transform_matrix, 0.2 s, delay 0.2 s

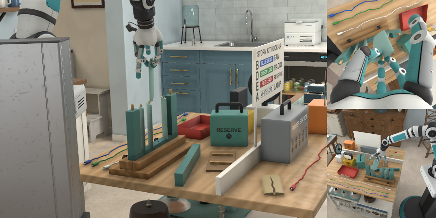R 590 -257 369, 35 -4 -93, -12 -99 0, 6, tips 0 -13 146, 89 -29 145, 6 8 147, -6 8 148, -90 -29 145. Base. Camera -1334 -474 620, 97 9 -21, 8 -100 -4
matrix: 0.928 -0.117 0.355 0.590 -0.109 -0.993 -0.042 -0.257 0.357 0.000 -0.934 0.369; gripper: 0.006; thumb: 0.000 -0.013 0.146; index: 0.089 -0.029 0.145; middle: 0.006 0.008 0.147; ring: -0.006 0.008 0.148; little: -0.090 -0.029 0.145
base: 0.000 0.000 0.000

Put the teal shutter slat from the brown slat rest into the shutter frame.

matrix: 0.963 0.144 0.228 0.650 0.157 -0.987 -0.036 -0.241 0.220 0.070 -0.973 0.326; gripper: 0.000; thumb: -0.001 0.003 0.135; middle: -0.004 -0.007 0.136; ring: 0.002 -0.002 0.141; little: -0.089 -0.029 0.145
